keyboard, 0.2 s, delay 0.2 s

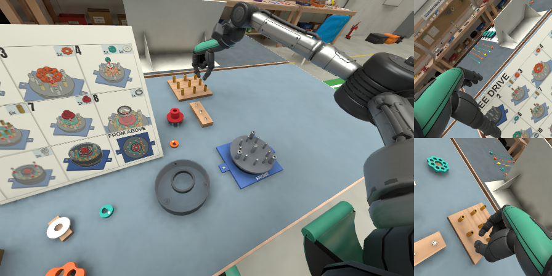R 13 271 536, 0 100 -1, -83 0 55, 2, tips 16 33 123, 16 58 124, 6 43 73, -10 40 65, -21 39 59. L -409 53 177, -2 98 18, 9 18 -98, 96, tips 15 12 123, 21 -106 124, 4 -106 125, -13 -107 122, -28 -104 102. Base. Head -26 35. Camera 1166, 9 75 65, 99 -12 0

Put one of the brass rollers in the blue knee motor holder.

R> a3 f7 w2 z8
